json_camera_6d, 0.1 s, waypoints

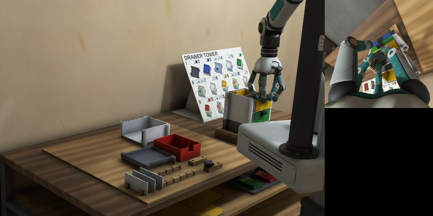R 381 -43 1867, -2 97 26, -71 -19 67, 54, tips 0 -36 146, 18 -4 152, 20 28 147, -20 28 147, -18 -4 152. Base. Camera 1447, 5 -96 -28
{"arm": {"position": [0.381, -0.043, 1.867], "rotation": [-0.700, 0.173, -0.693, -0.714, -0.191, 0.674], "gripper": 0.054, "thumb": [0.000, -0.036, 0.146], "index": [0.018, -0.004, 0.152], "middle": [0.020, 0.028, 0.147], "ring": [-0.020, 0.028, 0.147], "little": [-0.018, -0.004, 0.152]}, "base": [0.000, 0.000, 0.000]}

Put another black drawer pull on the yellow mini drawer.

{"arm": {"position": [0.378, -0.040, 1.870], "rotation": [-0.701, 0.173, -0.692, -0.713, -0.191, 0.674], "gripper": 0.054, "thumb": [0.000, -0.037, 0.146], "index": [0.008, -0.003, 0.148], "middle": [0.020, 0.028, 0.147], "ring": [-0.021, 0.028, 0.147], "little": [-0.008, -0.003, 0.148]}, "base": [0.000, 0.001, 0.000]}
